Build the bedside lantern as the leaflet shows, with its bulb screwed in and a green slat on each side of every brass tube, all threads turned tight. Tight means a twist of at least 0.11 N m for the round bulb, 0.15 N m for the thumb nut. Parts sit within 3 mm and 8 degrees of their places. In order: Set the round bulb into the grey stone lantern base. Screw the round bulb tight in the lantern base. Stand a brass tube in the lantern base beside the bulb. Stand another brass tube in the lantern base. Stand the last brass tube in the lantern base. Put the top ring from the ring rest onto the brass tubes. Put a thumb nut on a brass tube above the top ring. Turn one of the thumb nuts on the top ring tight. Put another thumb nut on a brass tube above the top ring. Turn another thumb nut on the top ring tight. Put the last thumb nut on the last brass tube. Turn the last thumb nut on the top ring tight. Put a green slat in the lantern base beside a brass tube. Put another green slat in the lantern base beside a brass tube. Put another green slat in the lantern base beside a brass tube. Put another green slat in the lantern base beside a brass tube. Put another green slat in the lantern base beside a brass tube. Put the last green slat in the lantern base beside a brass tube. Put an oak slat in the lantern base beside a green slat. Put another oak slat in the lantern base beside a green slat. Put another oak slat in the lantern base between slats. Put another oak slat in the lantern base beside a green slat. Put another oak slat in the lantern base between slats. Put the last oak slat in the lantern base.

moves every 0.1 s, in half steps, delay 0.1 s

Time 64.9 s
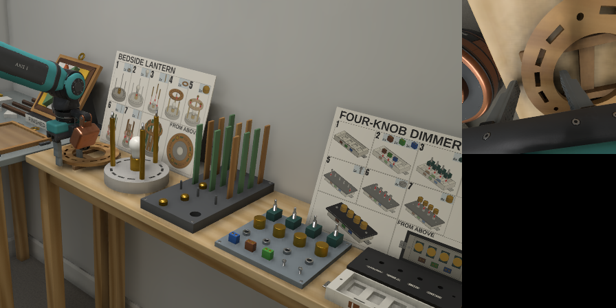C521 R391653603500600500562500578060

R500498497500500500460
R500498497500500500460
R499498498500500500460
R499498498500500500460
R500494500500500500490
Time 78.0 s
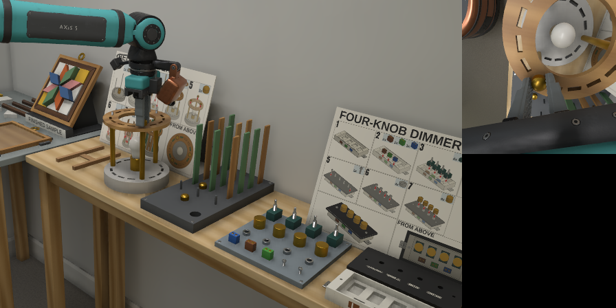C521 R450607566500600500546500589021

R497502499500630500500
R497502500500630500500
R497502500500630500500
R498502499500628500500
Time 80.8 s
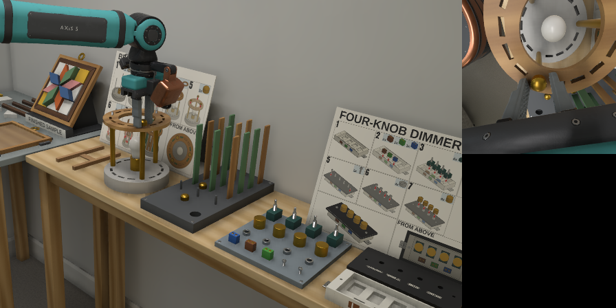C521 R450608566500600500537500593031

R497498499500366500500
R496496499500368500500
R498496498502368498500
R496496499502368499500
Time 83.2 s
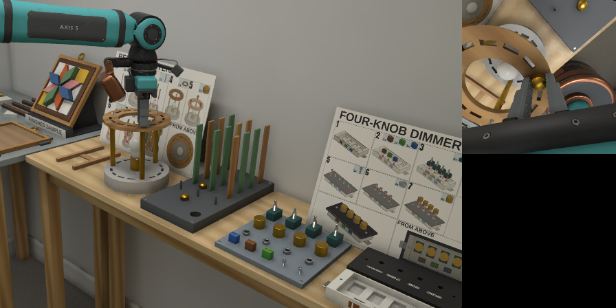C521 R450607566500600500534500406021

R499498497500508500500
R499498497500546500500
R499498497500588500500
R499498498500620500500
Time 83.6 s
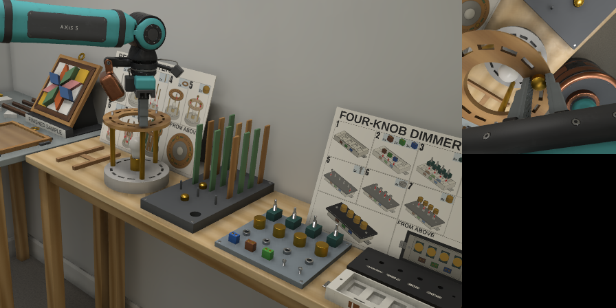C521 R450607566500600500511500401021

R498498498500630500500
R498498498500634500500
R498498499500634500500
R499498498499634498500
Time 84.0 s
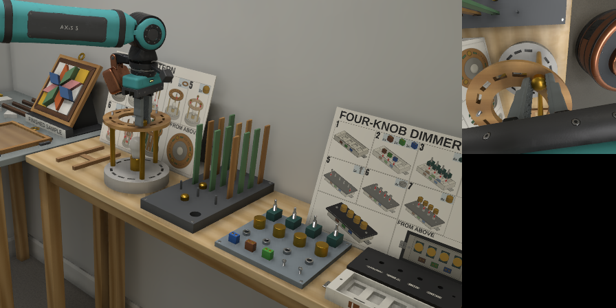C521 R450607566499600500436500423021

R499498498499634498500
R498498499500634500500
R499498497500634500500
R499498498500634500500
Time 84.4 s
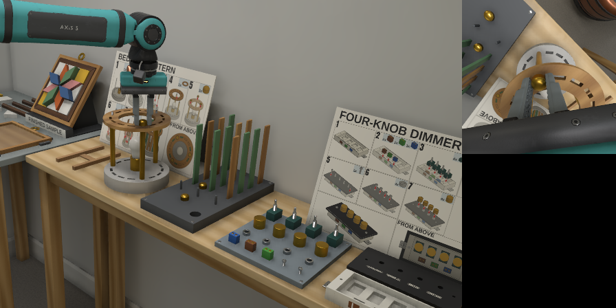C521 R450607566499600500400499494021

R498498498500634500500
R498498498500634500500
R497498499500634500500
R498498497500632500500
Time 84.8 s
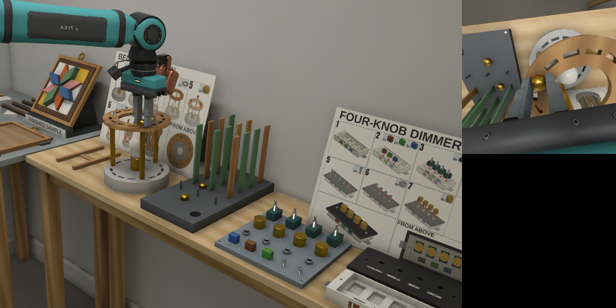C521 R450607566500600500427499569021

R497498497500632500500
R498498499500632500500
R499498497498634499500
R498498498498634500500
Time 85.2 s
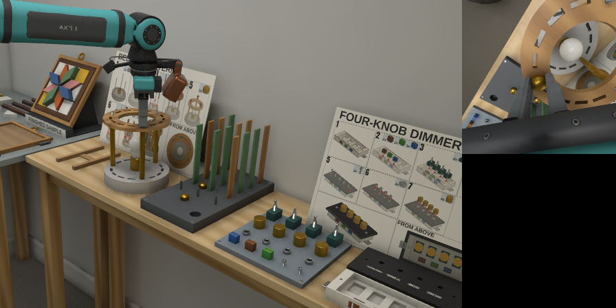C521 R450607566500600501500499600021

R498498498500634500500
R498498498500632500500
R497498499500632500500
R499498498498632501500
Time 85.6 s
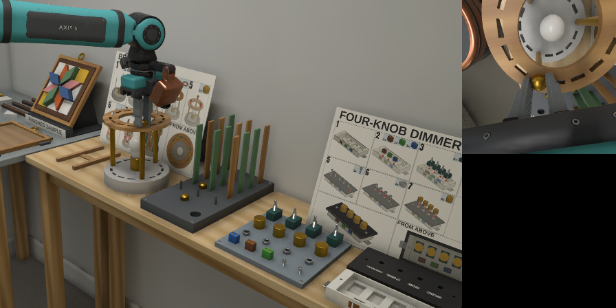C521 R450607566500600500580499561021

R499498499500634500500
R498498499500634500500
R499498497500634500500
R498498498500632500500
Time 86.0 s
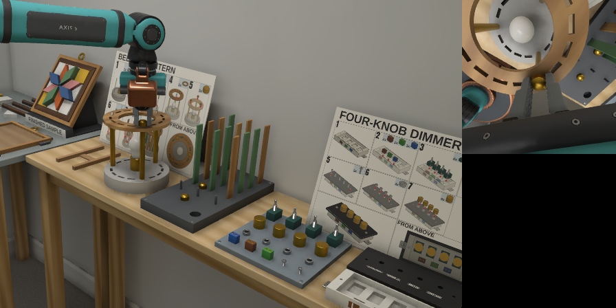C521 R450607566500600500600500493021

R498498498500624500500
R498498499500588500500
hold
hold
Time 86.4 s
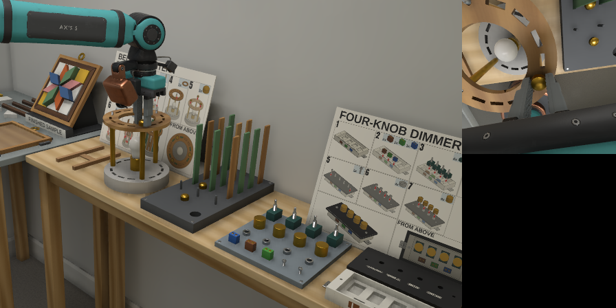C521 R450608566500600500580500440021

hold
hold
R499498498500500500510
hold
hold
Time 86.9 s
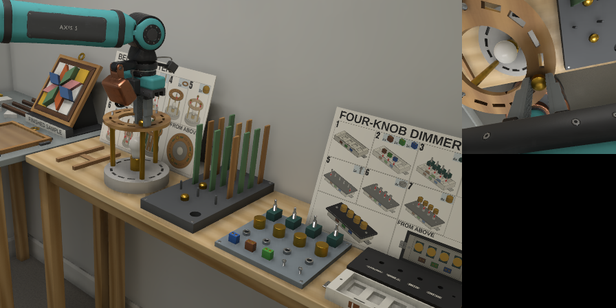C521 R450608566500600500579500439031

hold
R497496500500492500500
R497496500500456500500
R497498500500412500500
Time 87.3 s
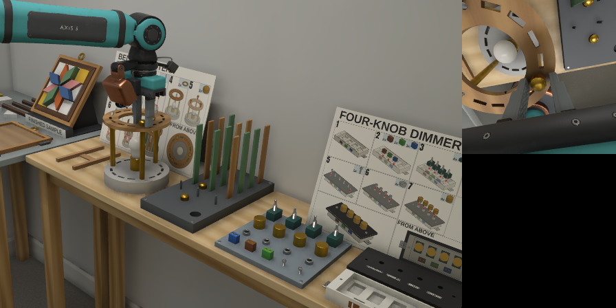C521 R450608566500600500584500445031

R497498499500382500500
R497498499500370500500
R498496499500368500500
R496496498500366500500
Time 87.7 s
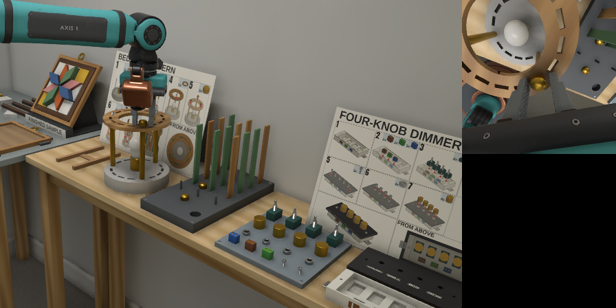C521 R450608566500600500599500517031

R496496499500366500500
R496498499501366498500
R498498499501368498500
R499498499501368499500
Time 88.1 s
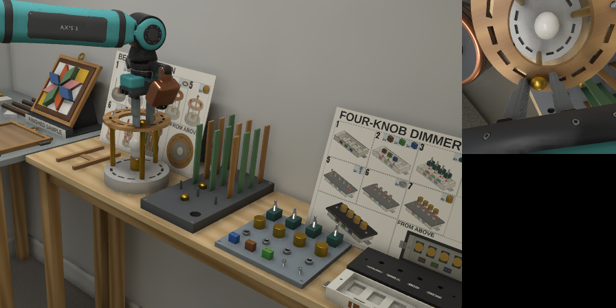C521 R450608566500600500555500584031

R497498499500368500500
R497498499500366500500
R496496499500366500500
R498496500500368500500
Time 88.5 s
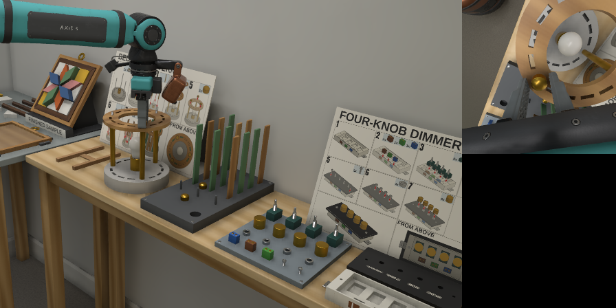C521 R450608566500600500476500597031

R498496500500368500500
R498498499500368500500
R497498498502366501500
R496498498501366502500
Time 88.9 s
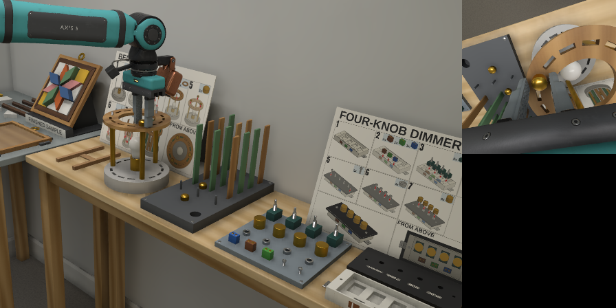C521 R450608566500600500413500549031

R497498499500368500500
R497498499500368500500
R498496500500368500500
R498496500500366500500
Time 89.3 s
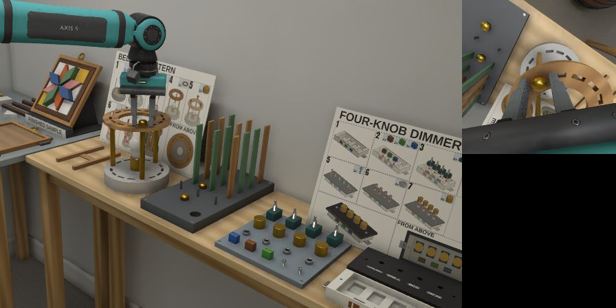C521 R450608566500600500404500471031

R498496499500366500500
R496498498500368500500
R497498497500368500500
R497498500500368500500
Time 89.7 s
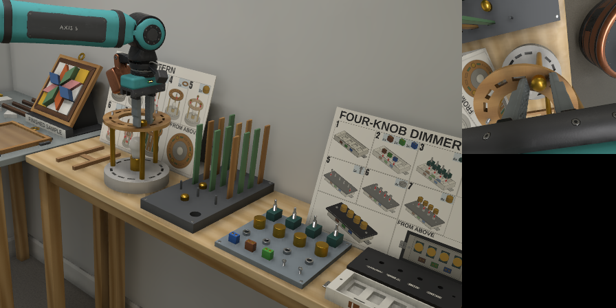C521 R450608566500600500456500410031

R497498499500366500500
R498498500500374500500
R498498498500412500500
R498496500
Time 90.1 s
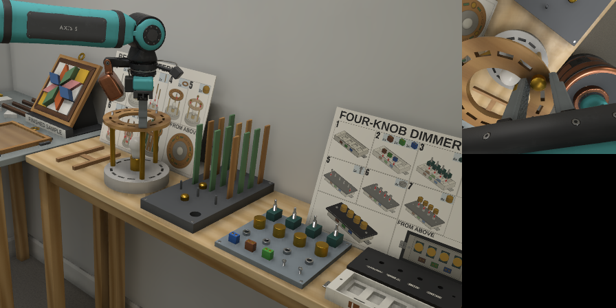C521 R450608566500600500528500404031

hold
R498496499498498499480
hold
hold
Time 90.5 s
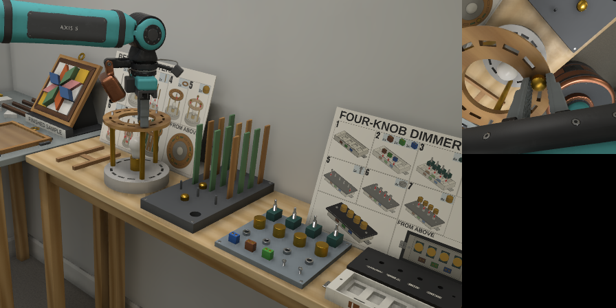C521 R450608566500600500534500406021

hold
R497498497500508500500
R497498497500546500500
R497498497500588500500
R497498497500620500500
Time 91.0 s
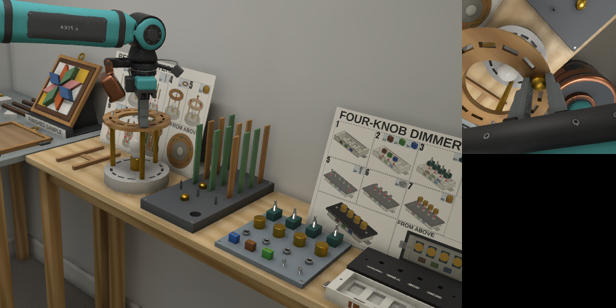C521 R450608566500600500520500402021

R498498498500632500500
R498498498500634500500
R498498499500634500500
R497498499500634500500
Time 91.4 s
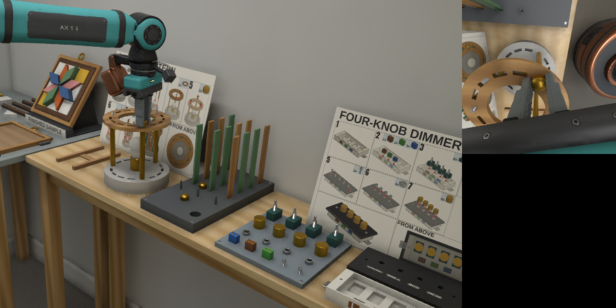C521 R450608566500600500445500417021

R499498498500634500500
R498498499500634500500
R498498499500634500500
R499498498500634500500
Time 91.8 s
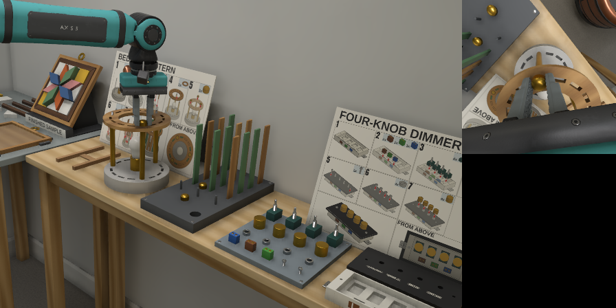C521 R450608566500600500401500484021

R498498498500632500500
R498498498500632500500
R499498498500632500500
R499498498500634500500
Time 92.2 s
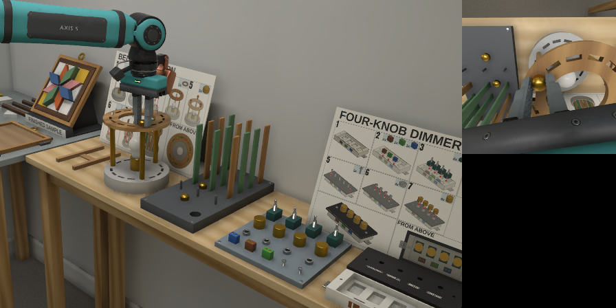C521 R450608566500600500421499561021

R499498499500634500500
R498498499498634499500
R499498497498632499500
R498498498500632500500
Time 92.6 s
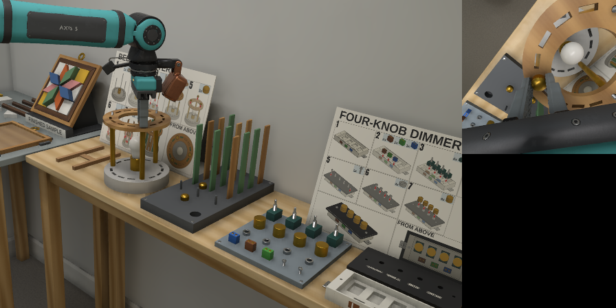C521 R450608566500600500490500600021

R500498498500632500500
R500498498500634500500
R499498498498634501500
R499498498498634501500
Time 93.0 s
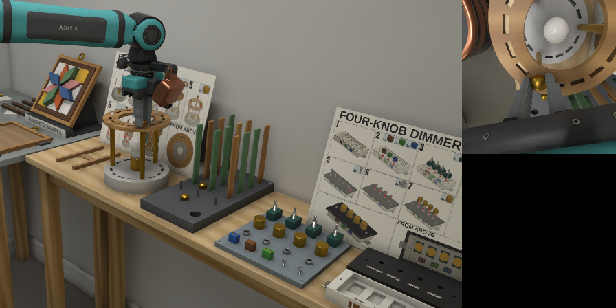C521 R450608566500600501566499575021

R500498497499632501500
R499498497500632500500
R499498497500632500500
R498498498500634500500
